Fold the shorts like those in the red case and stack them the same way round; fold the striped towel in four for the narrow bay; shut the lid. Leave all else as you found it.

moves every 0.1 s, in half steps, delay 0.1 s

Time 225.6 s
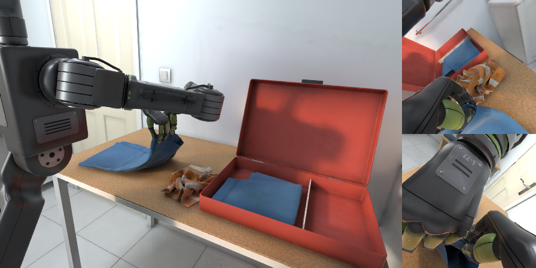C519 R472581500499600500416500554000t515539625i522553626m503552626r488547622l473549610e505528417 L460581476500600500411500546000t516454621i522441626m504443625r487448622l473447610e365543504

R536546492e499514494 L537550488
R533548493 L537550488501500498500
R530550491 L534552484
R523550484 L527552477
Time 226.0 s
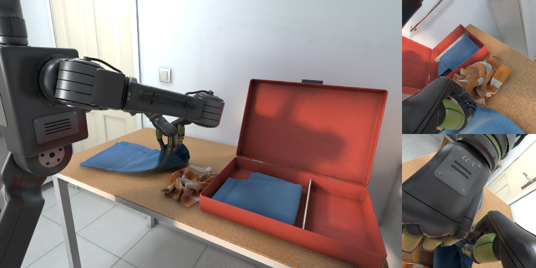C519 R480592498500600500416500554000t515539625i522553626m503552626r488547622l473549610e505532415 L469592474500600500411500546000t516454621i522441626m504443625r487448622l473447610e373547499

R516548475 L521550468e524518475
R511544462 L512544456e521506483
R503538452 L506538447e516502487
R496532447 L499532442
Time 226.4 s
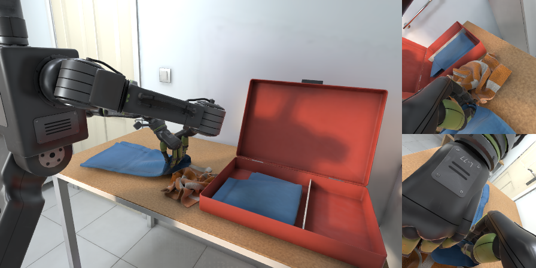C519 R484603491500600500416500554000t515539625i522553626m503552626r488547622l473549610e506537410 L473603467500600500411500546000t516454621i522441626m504443625r487448622l473447610e378551494

R493528448 L496530440
R491520456 L493520448
R489510466 L493510460
R490502482 L494502477
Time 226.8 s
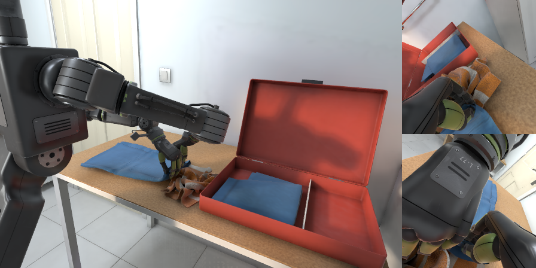C519 R483609481500600500416500554000t515539625i522553626m503552626r488547622l473549610e508539401 L473609456500600500411500546000t516454621i522441626m504443625r487448622l473447610e380554490

hold
hold
hold
R498498499t503529486i497482492m501492495r500501500l500501500 L500498493t502483492i498517494
R502500497t502518493i498490496m501497497r500504500l499505500 L504500491t501495497i498509496m500502498r500496499l499495500
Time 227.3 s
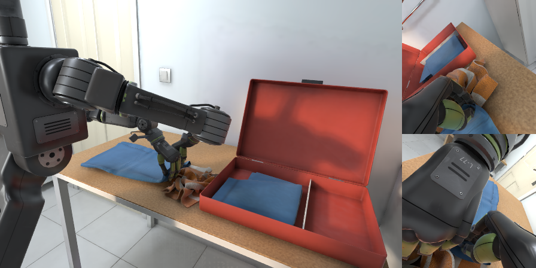C519 R483609480500600500416500554000t515539625i522553626m503552626r488547622l473549610e508539399 L472609455500600500411500546000t516454621i522441626m504443625r487448622l473447610e380554490

R503500495t500498498i498504498m501508499r499516502l498513501 L507500490t500510502i499499499m500496500r500491499l500493500
R503498495t499497500i498503499m501504500r500509500l500508500 L505498492t500514503i499497499m500495500r500490500l500493500
R503498495t500486500i499514499m500513500r500510499l500513500 L504496493t501519503i500490500m500490500r501492500l500490500
R502498497t500485500i499514499r500507499l501508499 L505498496t501516501i500492500m500493500r500493500l500491500
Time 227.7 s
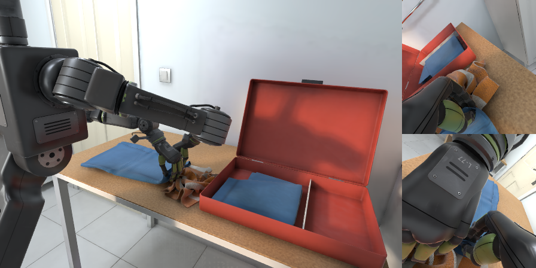C519 R484610479500600500416500554003t515538624i521556625m504557625r487559623l471559610e508539398 L474610453500600500411500546006t515462623i521441625m504440625r487440622l473440610e381555488

Rt500490500i499509500r500508500 Lt500512500r500495500
Rt500498500i500501500l500504500 L498498499t500507500i500499500
Rl500503500
Lt501500500
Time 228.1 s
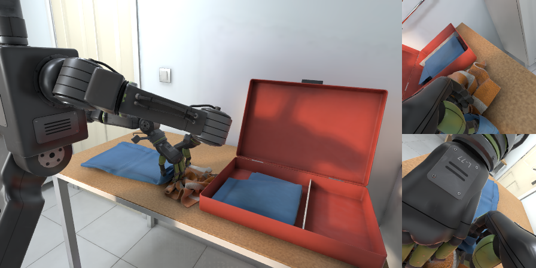C519 R485610478500600500416500554027t515525624i521568625m504567625r487566622l472567609e508539398 L475610453500600500411500546030t515478624i521433625m504434625r487433622l473432610e382555488

Lt501498500
Lt501497500
R496496499m500499499 L496498499t501496500
R494496501r500500499 L493498500
Rm500499500 Lt500497500
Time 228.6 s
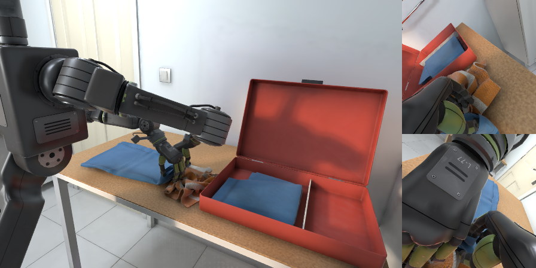C519 R485609478500600500416500554025t515527624i521566625m504567625r487567622l472569609e508539398 L475610453500600500411500546027t515476624i521433625m504433625r487433622l473431610e382555488

Rt500501500m500501500r500497500l500496500
Rt500505499i500498500m500499500r500496500l500495500 Lt500498501
Rt501510498i500496499 L498498499
Ri500496499m500498500 Lt501500500i500499500m500499500r500499500l500498500
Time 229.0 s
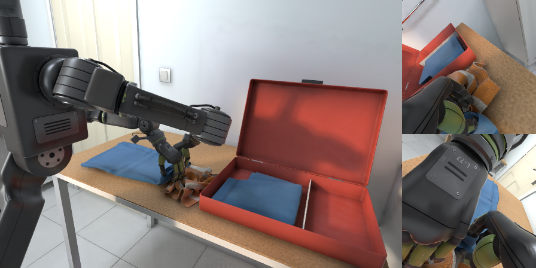C519 R485609479500600500416500554021t515530624i521565625m504566625r487564621l472565609e508539398 L474610453500600500411500546024t515473625i521433625m504433625r487433622l473431610e382555488

R501490496t500505499m500499500 L502490497t501501500
R506476494t499497500i500501500m500501500r500502500l500502500e506484494 L507478493l500499500
R509454494500502500500t499489502i500507501m500505501r500507500l500508500 L506454494500498500500t500504500i500497500m500497500r500496500l500497500
R508436495500504500500t499491502i500505501m500502501r500505500l500505500 L497428498500494500500t500502500i500499500m500499500r500499500l500499500
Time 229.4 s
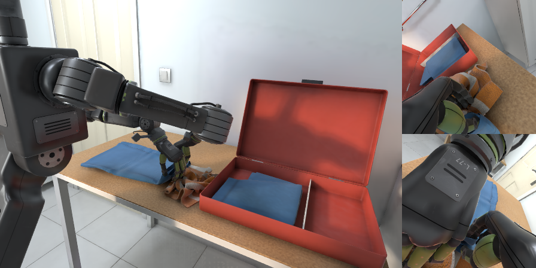C519 R486606478500600500416500554015t515534623i521563624m504566625r487564621l472565609e509538397 L475607452500600500411500546026t515473625i521432625m504432625r487432622l473430610e383554488

R500430500500508500500t500489501i500508501m500505500r500508500l500508500 L477416509500490500500t500505499i500496500m500496500r500496500l500496500e490448541
R495438504500510500500t500497501i500502501m500501500r500502500l500501500 L454418520500486500500t500501500i500499500m500499500r500499500l500499500e470442557
R492448509500510500500t500494500i500505500m500505500r500505500l500505500 L434428528500486500500t500504500i500496500m500496500r500496500l500496500e451456556
R492454509498508499500t500499500i500500499m500501500r500500501l500501500 L424438532500486500500t500501500i500499500m500498500r500499500l500499500e441470550
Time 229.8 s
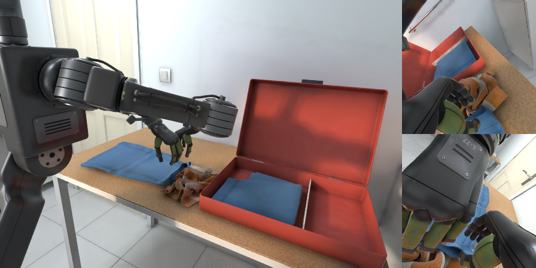C519 R486593478500600500419500559032t515523625i521571626m504570625r487571621l472572609e511532394 L469590455500600500408500539033t515477624i521429625m504429625r487429622l473427610e380544496

R490458505500514500500t500495500i500504500m500504500r500504500l500505500 L425448535500482500500t500504500i500496500m500496500r500496500l500496500
R487466501500522500500t500499500i500501500m500501500r500501500l500501500 L427458536499476502500t500501500i500499500m500499500r500499500l500499500
R486470503500528500500t500496500i500504500m500504500r500504500l500504500 L425468542499472502500t500503500i500497500m500497500r500497500l500497500
R483474501500532500500t501500500i500501500m500501500r500501500l500501500 L422474547500468500500t500501500i500499500m500499500r500499500l500499500
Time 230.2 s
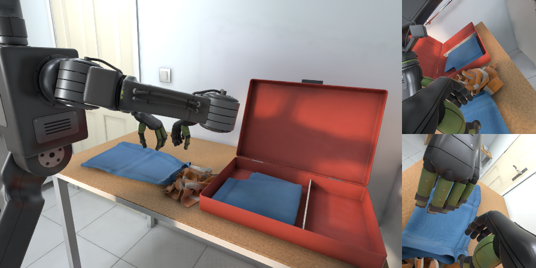C519 R484585480500600500427500569038t515520625i521573625m504574625r487574622l472576609e512528393 L453580463500600500403500524039t515480624i521426625m504426625r487426622l473424610e366540506

R480476501500532500500t500497500i500503500m500503500r500503500l500503500 L418478552500468500500t500503500i500497500m500497500r500497500l500497500
R479476503500530500500t500499500i500501500m500501500r500501500l500501500 L416480555499470502500t500501500i500499500m500499500r500499500l500499500
R476478504500530500500t500497500i500503500m500503500r500503500l500503500e503484495 L417482558501470503500t500503500i500498500m500498500r500497500l500497500
R476480501500530500500t500499500i500501500m500501500r500501500l500501500e502486497 L420484560502470501500t500501500i500499500m500499500r500499500l500499500
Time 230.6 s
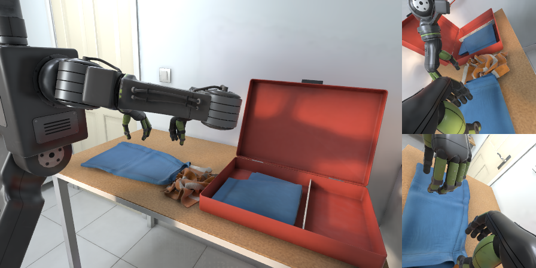C519 R481580480500600500445500584043t515518625i521576625m504576625r487577622l472579609e513526390 L436575474500600500400500500043t515482624i521424625m504423625r487423622l473421610e347539511

R476482501500532500500t500497500i500503500m500502500r500503500l500502500e501488503 L420486560500470500500t500503500i500497500m500498500r500497500l500498500
R475484502500534500500t500499500i500501500m500501500r500501500l500500499 L421488558499468502500t500501500i500499500m500499500r500499500
R471486500500534500500t500498500i500502500m500502500r500502500l500502500 L426494559499466502500t500502500i500498500m500498500r500498500l500498500
R469488499500536500500 L433496554500466500500i500499500e426484490
